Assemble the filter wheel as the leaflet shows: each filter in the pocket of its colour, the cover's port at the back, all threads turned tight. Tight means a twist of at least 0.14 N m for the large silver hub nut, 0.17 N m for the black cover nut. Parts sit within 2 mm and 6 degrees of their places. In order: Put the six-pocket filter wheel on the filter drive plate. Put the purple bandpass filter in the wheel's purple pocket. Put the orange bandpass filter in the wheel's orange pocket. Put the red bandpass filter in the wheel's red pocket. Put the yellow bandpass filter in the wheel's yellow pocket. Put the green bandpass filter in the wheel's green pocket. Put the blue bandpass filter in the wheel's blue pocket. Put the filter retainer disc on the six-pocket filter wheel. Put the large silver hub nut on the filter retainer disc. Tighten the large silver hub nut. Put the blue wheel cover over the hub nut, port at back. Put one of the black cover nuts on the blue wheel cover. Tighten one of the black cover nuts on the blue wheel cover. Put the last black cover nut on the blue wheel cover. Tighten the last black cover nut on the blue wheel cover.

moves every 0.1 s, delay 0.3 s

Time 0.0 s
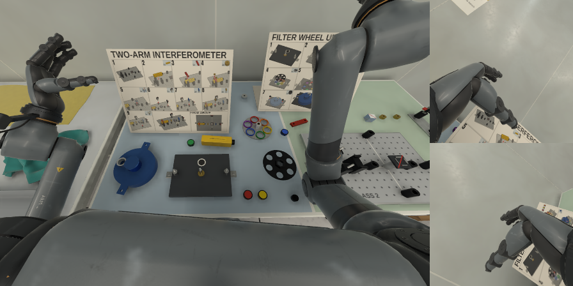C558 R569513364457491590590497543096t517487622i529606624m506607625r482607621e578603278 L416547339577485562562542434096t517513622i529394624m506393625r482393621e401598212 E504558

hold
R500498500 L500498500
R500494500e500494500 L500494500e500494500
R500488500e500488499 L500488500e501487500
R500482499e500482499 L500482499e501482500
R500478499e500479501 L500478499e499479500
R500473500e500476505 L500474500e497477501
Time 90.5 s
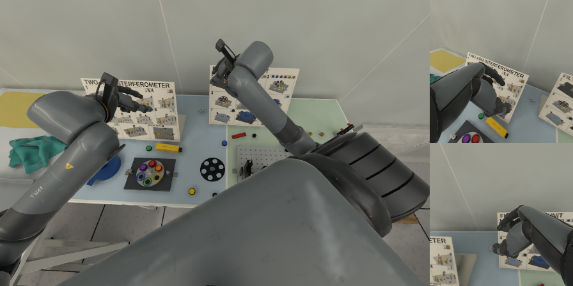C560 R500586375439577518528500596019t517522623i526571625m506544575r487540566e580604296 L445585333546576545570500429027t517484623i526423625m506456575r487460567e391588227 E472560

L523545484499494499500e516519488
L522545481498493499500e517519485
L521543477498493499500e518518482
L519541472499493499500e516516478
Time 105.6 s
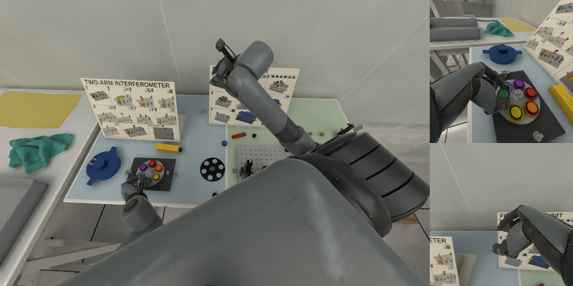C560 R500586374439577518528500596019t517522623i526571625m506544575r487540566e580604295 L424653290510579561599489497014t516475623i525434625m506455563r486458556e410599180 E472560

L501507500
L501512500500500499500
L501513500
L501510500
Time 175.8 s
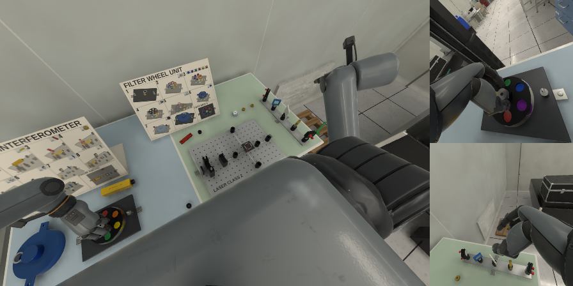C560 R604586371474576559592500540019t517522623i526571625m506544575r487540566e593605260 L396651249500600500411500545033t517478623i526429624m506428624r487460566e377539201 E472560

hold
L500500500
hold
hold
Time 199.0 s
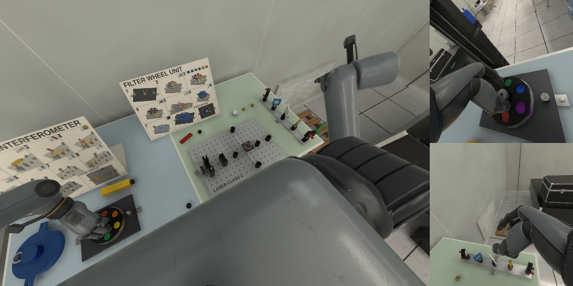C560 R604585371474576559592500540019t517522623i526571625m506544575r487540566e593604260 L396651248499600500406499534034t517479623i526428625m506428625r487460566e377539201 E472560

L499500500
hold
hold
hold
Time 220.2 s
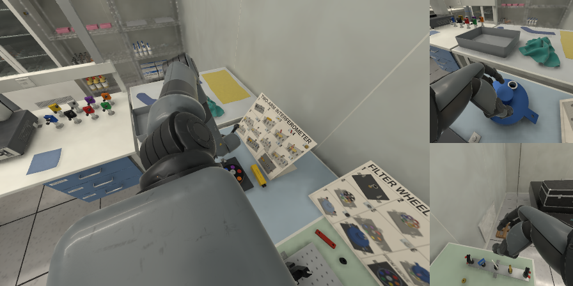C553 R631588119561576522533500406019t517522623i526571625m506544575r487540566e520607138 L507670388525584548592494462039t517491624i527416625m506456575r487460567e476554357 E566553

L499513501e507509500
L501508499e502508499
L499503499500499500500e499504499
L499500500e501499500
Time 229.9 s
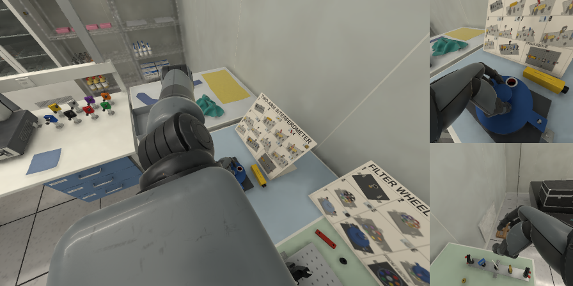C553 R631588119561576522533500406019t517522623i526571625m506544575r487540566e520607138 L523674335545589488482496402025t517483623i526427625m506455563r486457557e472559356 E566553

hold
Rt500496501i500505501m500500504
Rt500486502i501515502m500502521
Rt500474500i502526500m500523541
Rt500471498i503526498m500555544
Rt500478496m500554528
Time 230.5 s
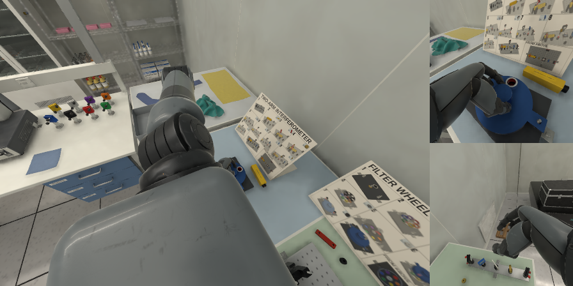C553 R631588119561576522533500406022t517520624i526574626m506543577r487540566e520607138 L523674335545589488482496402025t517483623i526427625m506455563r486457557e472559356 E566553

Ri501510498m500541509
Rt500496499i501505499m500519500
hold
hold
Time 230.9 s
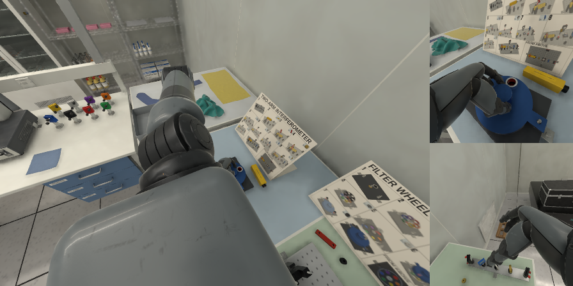C553 R631588119561576522533500406093t517489622i529602625m506594625r487540566e520607138 L523674335545589488482496402025t517483623i526427625m506455563r486457557e472559356 E566553

hold
R503503510500496499500t500502501i500497501m500498500 L500500500500500502500t504476495i498524493e504498501
R506507521499491498500t500508502i499492501m500492500 L500500500500500503500t501492499i499508498
R510510532498486497500t500511502i499489501m500488500 Lt500501500i500499500
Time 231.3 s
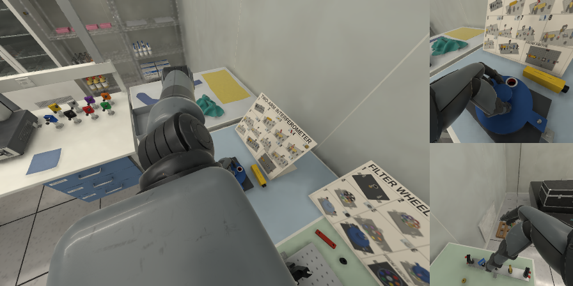C553 R631588119561576522533500406096t516487622i529605624m506607625r487540566e520607138 L523674335545589488482496402025t517483623i526427625m506455563r486457557e472559356 E566553

R512512539498483496500t500513501i499490499m500489499
R512513542499482495500m500489500 L500498500t500501500i500498500
R513513543499482495500i500495499m500488500e493501505 Lt500502500i500498500
R513513543498482495500t500502499i499491500m500488500 L499499500t501505500i501495500m500501502r500501502
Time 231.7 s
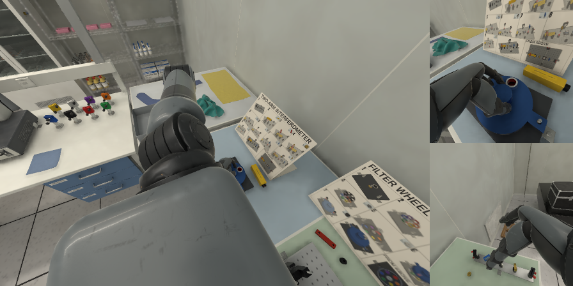C553 R633591128560575528545498411089t516493623i528596626m506600625r487540566e518608140 L523674335542590488482496402027t516484624i526426625m506455563r486457557e473559356 E566553

R513513542498482496500t500503498i499488500m500488500 L499498500t501507500i501492500m500501505r500501505
R511514542498482496500t500508499i499489500m500488500 L501487501t501505500i501494500m500500506r500501505
R508514542498482495500t500510500i499489500m500489500 L504475505500500499500t500502500m500500506r500501505
R501515541498482496500t500511500i500495500m500495500 L513470515501498496500t500499500m500500506r500501505
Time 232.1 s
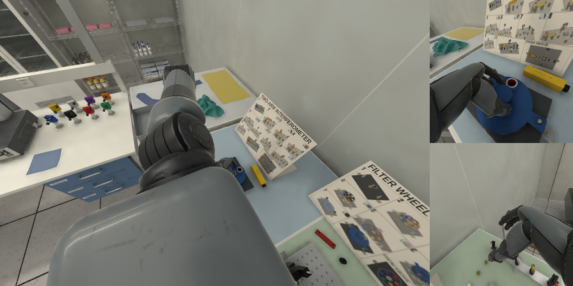C553 R640598149554572543569490428065t517503624i527585625m506583624r487540566e516610143 L523674335542590488482496402033t517488624i526422625m506455564r486458558e473558356 E566553

R495515539497482496500t500511500i500495500m500497500 L523470526501495493500m500501505r500501504
R488516538495482496500t500506500i500499500e488492491 L530472533500494491500r500501503
R483518538495482496500t500502500i500496500m500497500 L532476536500494490500m500500502
R479519537495482497500t500501500i500499500m500499500 L533477537501494490500
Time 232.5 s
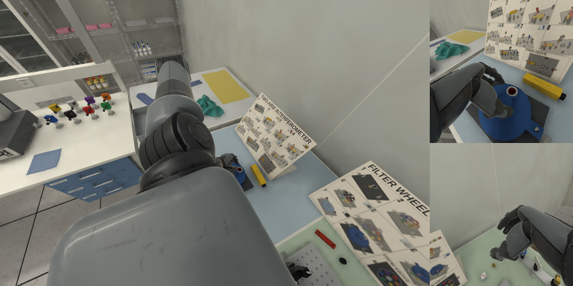C553 R641604168545571554585483450042t517514624i526573625m506572625r487540566e515609142 L528663340546588490485497401038t517491624i527417625m506456572r487459564e469548356 E566553

R477518536494482497500i500499500 L531478534501494491500
R476519536494482496500t500506499i500498499m500498499r500500499 L525483527501495493500
R477519536494483496500t500503500i500501500m500501500r500500501 L517488519501496495500
R477518536494483497500t500503500i500501500 L509493510500498497500
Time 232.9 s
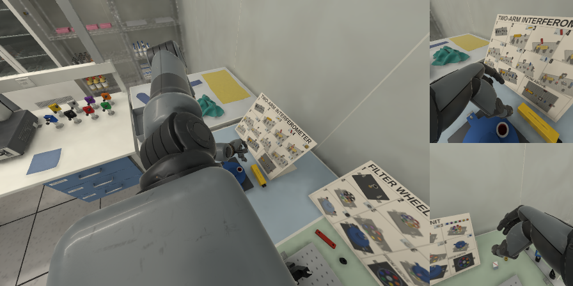C553 R633612185534574558594475476035t517519624i526571625m506570625r487540566e508604138 L542652355559581496494499400037t517491624i527417625m506456575r487460566e468543355 E566553

R476519537494482497500r500500501
R476519536495482497500
R477519536495483497500
R477518536494483497500
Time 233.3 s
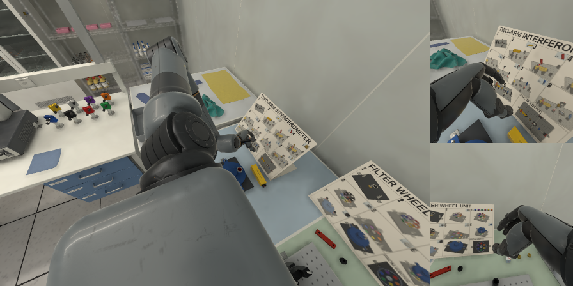C553 R622620201523578558595469504032t517522623i526571625m506571624r487540567e507600134 L549648363564577499498500400037t517491624i527417625m506456575r487460566e468542355 E566553

R477518537494482496500 L500500500
R476518537494482496500
R475519535494482497500
R473518532493483497500
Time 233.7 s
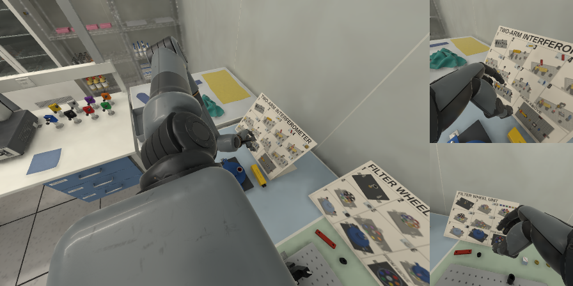C553 R611628217512582556588465531032t517523624i526571625m506571625r487540567e512598130 L549648363564577499498500400037t517491624i527417625m506456575r487460566e468543356 E566553

R470517529492483497500
R465516525492484497500
R462515521491484497500
R460514518490484497500
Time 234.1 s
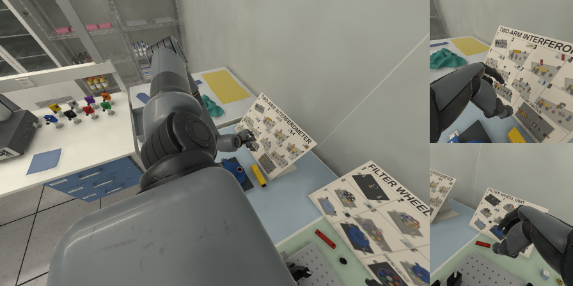C553 R599637232503587549575465557032t517523624i526571625m506571625r487540567e520599129 L549648363564577499498500400037t517491624i527417625m506456575r487460566e468542355 E566553

R458515516490484497500
R457515515490484497500
R457514516490485497500
R457514516490485497500
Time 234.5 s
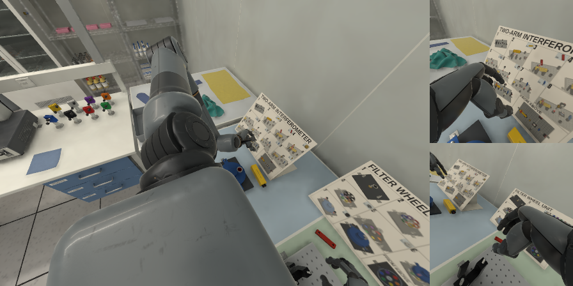C553 R582644240498593536557472577032t517523624i526571625m506571625r487540567e522599129 L549648363564577499498500400037t517491624i527417625m506456575r487460566e468542355 E566553

R456515516489484497500
R456515515490484497500
R457516515490485497500
R461523514491486497500
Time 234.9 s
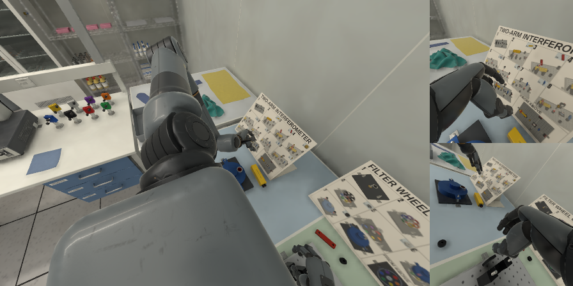C553 R563651246497598520536483592032t517523624i526571625m506571625r487540567e524603133 L549648363564577499498500400037t517491624i527417625m506456575r487460566e468542355 E566553

R466529512492488498500
R477534508494492499500
R486536504497496500500
R494532502499498500500
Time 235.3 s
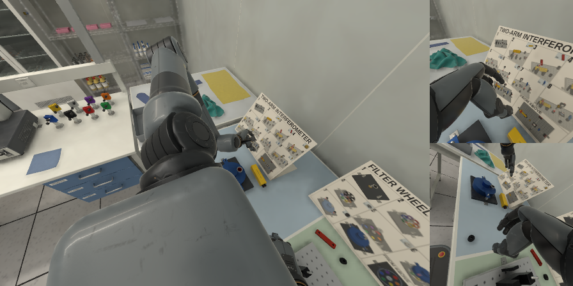C553 R545660252499600504514496599032t517523624i526571625m506571625r487540567e524609140 L549648363564577499498500400037t517491624i527417625m506456575r487460566e468542355 E566553

R499526500
R500515499
hold
R500500500
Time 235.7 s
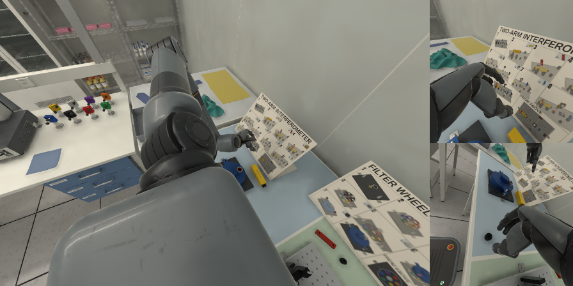C553 R540675254500600499508501600032t517523624i526571625m506571625r487540567e524611144 L549648363564577499498500400037t517491624i527417625m506456575r487460566e468542355 E566553

hold
hold
hold
R501500500
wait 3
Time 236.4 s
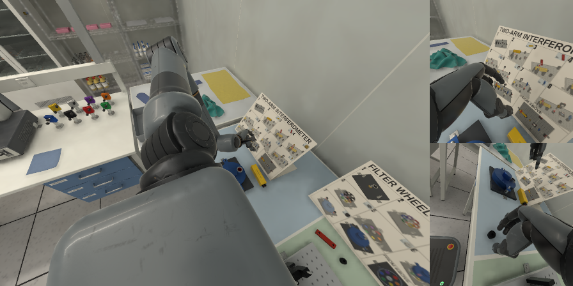C553 R540677254500600500508500600032t517523624i526571625m506571625r487540567e524611144 L549648363564577499498500400037t517491624i527417625m506456575r487460566e468542355 E566553

R496504504
R493509507
R493512508
R495512506
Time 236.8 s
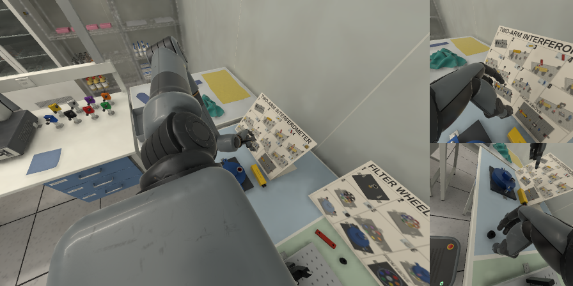C553 R539678254500600500508500600032t517523624i526571625m506571625r487540567e523612145 L549648363564577499498500400037t517491624i527417625m506456575r487460566e468542356 E566553

R497510503
R499509500
R500506500
hold
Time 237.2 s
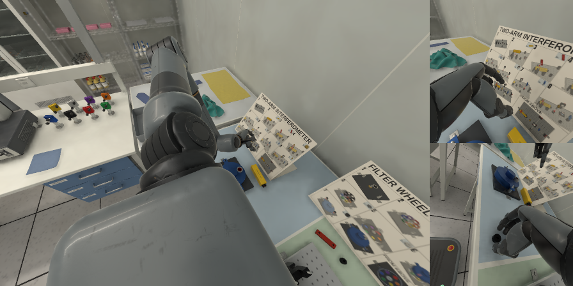C553 R537683257500600500508500600032t517523624i526571625m506571625r487540567e522614148 L549648363564577499498500400037t517491624i527417625m506456575r487460566e468542355 E566553

hold
Rt500503500i500498500m500497500 L488498505500496500500
R499500500t500505500i500495500m500495500 L475495510500492500500
L462493515500489500500
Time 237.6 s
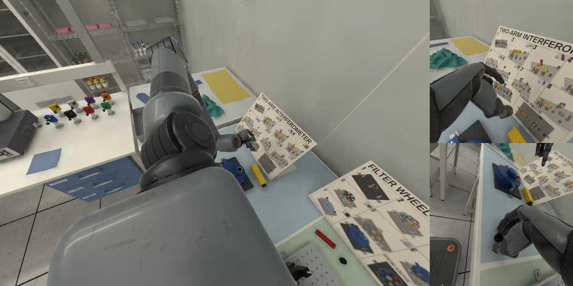C553 R537684257500600500508500600032t517523624i526571625m506571624r487540567e522614149 L549648363564577499498500400037t517491624i527417625m506456575r487460566e468542356 E566553

Rt500505500i500495500m500495500 L454491518500487500500
Rt500504500i500495500m500495500 L450490519500486500500
Rt500504500i500495500m500495500 L451490519500486500500
Rt500504500i500495500m500495500 L452491520500486500500
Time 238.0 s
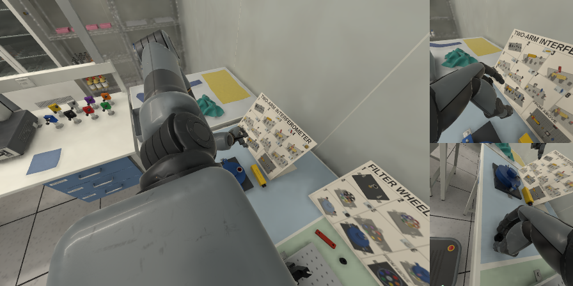C553 R537684257500600500508500600023t517527624i525566625m506566625r487540567e522614149 L533645369563577509514500401037t517491624i527417625m506456575r487460566e461536352 E566553

Rt500502500i500499500m500495500 L452491520500485500500
Rt500500499m500495500 L452491520500485500500
Rt500505499i500497499m500499499 L451490520500485500500
R500499500t501511497i499494498m500498498r500500497 L451490520501485500500
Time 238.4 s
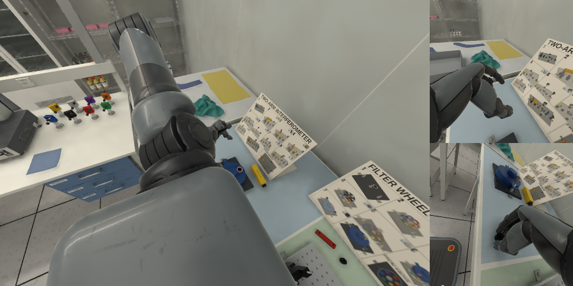C553 R537684257500600500508500600016t517529624i525562625m506560625r487540567e522614149 L512640378560577523535500407037t517491624i527417625m506456575r487460566e453528347 E566553

R500496500t501514497i499493498m500498498 L451490520500486500500e489486486
R500486501t502512497r500500497 L452491520500486501500e489487486
R499477506500498500500i499492498m500497499r500500497 L454490519500486500500e494487489
R499476521500492500500r500500497 L463492515500489500500
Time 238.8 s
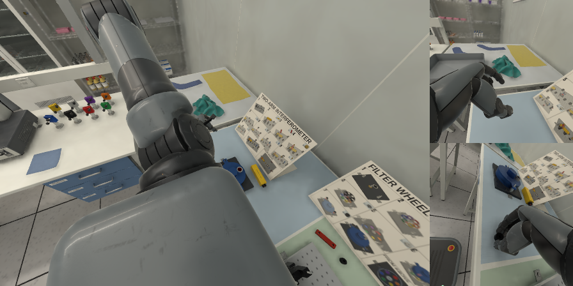C553 R537683257500600500508500600013t516531623i525562625m506559624r487540565e522614148 L490636387554577535555500417037t517491624i527417625m506456575r487460566e448520341 E566553

R499479538500486500500r500500497 L474495512500492501500
R499484549500483500500m500496498r500500497 L487498507500495501500
R500488552500482501500t502513496i499491497
R499490552500482501500t502514496i499490497m500495498r500501497
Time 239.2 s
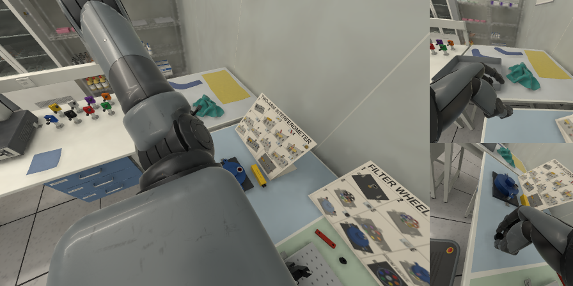C552 R537674266500600500497500600013t516531623i525562625m506559624r487540561e529617155 L473633395547577544568500427037t517491624i527417625m506456575r487460566e447516338 E566553

R498490552501482500500t502515495
R497491551501482500500
R498491550501482501500r500501499
R498490551501482501500
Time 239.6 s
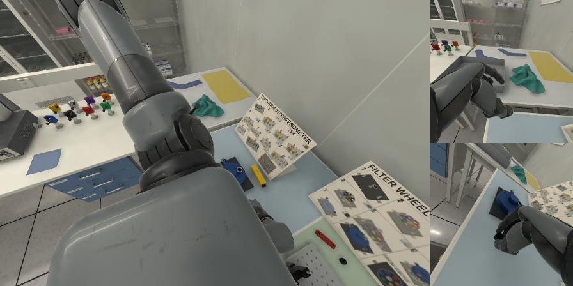C553 R535670288501600500470501595012t516532623i525562625m506558624r487541558e545620177 L472633395546577545570500428037t517491624i527417625m506456575r487460566e446516337 E566553

R498492549501483501500
R499501535500488501500
R500508520501494500500e511488524
R500507508501498500500e509493510
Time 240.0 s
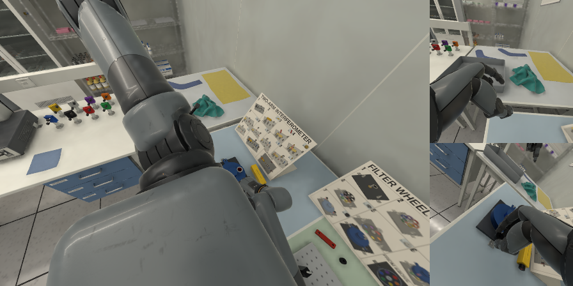C553 R534666310500600500446500584012t516532623i525562625m506559624r487542557e555615203 L472633395546577545570500428037t517491624i527417625m506456575r487460566e446516337 E566553

hold
Rt502511497m500496498r500501499
Rt502509498i499491497m500497499
R501501500
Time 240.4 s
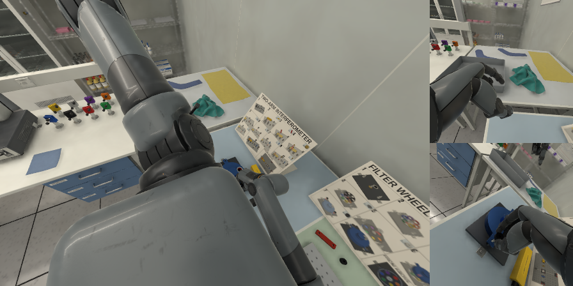C553 R534668315500600500441500581012t516532623i525562625m506559624r487542557e558611210 L472633395546577545570500428037t517491624i527417625m506456575r487460566e446516337 E566553

R502504500500500503500e504498501
R503506500500500506500t502511497i499492498m500498499e508495502
R503507500500500506500e508495503
R502508499500500504500e506496502
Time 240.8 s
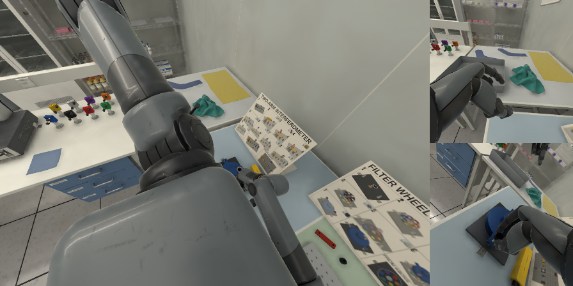C553 R535669315498600500441499581013t516531624i525562625m506558624r486543556e559611210 L472633395546577545570500428037t517491624i527417625m506456575r487460566e447516337 E566553

R501508499
R501507500
Ri499491497m500497499
R501502499t502512496i499490496
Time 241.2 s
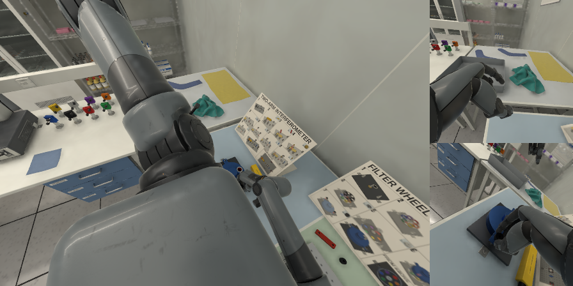C553 R535672315492600500441495581013t516531623i525562625m506559624r486543556e561609211 L472633395546577545570500428037t517491624i527417625m506456575r487460566e446516337 E566553

Ri499489496m500496498
Rt503513496
Rt502510497i499491497
Rt501503499i500497499m500499500
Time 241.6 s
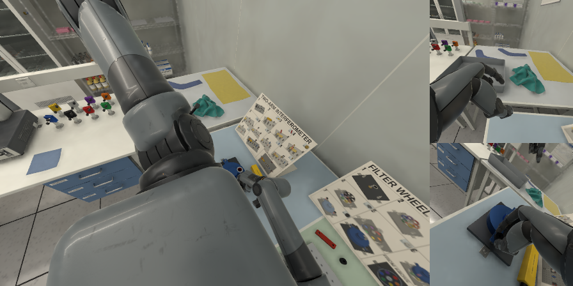C553 R535674315492600500441496581012t517532623i525563625m506559624r486543556e561609211 L472633395546577545570500428037t517491624i527417625m506456575r487460566e447516337 E566553

Rt500499500i500501500m500501500
Rt500498500i500501500m500502500
Rt500498500i500501500m500502500
Rt500497500i500502500m500502500
R500500500t500496500i500504500m500504500
Rt500498500
Rt500499500m500504500r500500501
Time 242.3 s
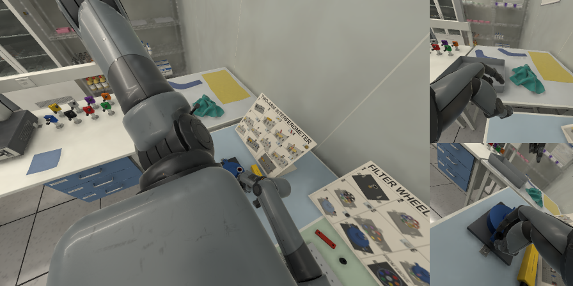C553 R535674315492600500441496581017t517530623i525566625m506561624r486543556e561609211 L472633395546577545570500428037t517491624i527417625m506456575r487460566e447516337 E566553

Rt500499500i500500499m500503500r500499505
Ri500499499r500497506
Rr500498507
R500499500i500499500r500499505
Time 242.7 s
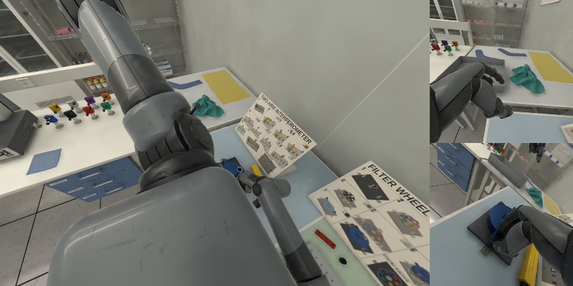C553 R535674315492600499441496581023t517527623i526569625m506566624r486543557e561609211 L472633395546577545570500428037t517491624i527417625m506456575r487460566e447516337 E566553

R499499499500500498500r500500504
R498500499500500496500
R497501499500500495500
R497501499500500495500r500500501
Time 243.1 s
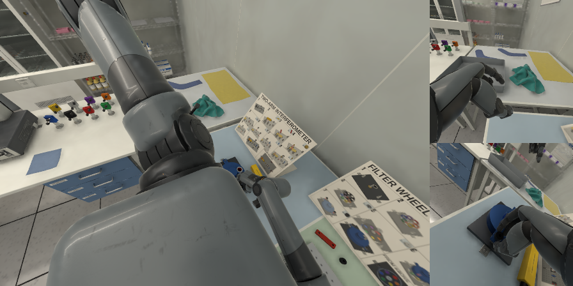C553 R535674315493600500441496581024t517527623i525568624m506567624r487541564e561609211 L472633395546577545570500428037t517491624i527417625m506456575r487460566e447516337 E566553

R498501499
hold
hold
R500500500
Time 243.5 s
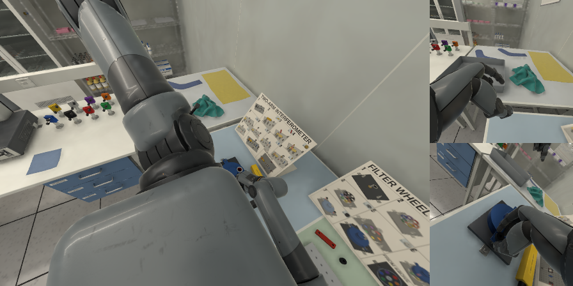C553 R535674315500600500441500581024t517527623i525567625m506567624r487541566e560610210 L472633395546577545570500428037t517491624i527417625m506456575r487460566e447516337 E566553

Re514492503
Re528482507
Re531477510
R500500500500500500500e528474512
Re525472514
